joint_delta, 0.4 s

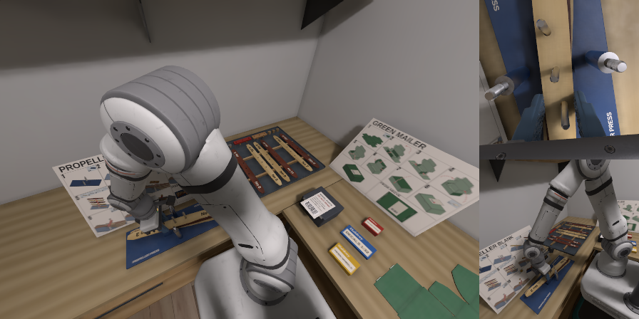R joints -47 20 125 -7 40 147, 340 277 55, -1 -12 -99, -100 8 0, 33. Torso joints 427. Base. Camera -2 118 660, 64 -28 -71, -40 -92 0

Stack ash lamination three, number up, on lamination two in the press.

R500512502498486502467 B500500500
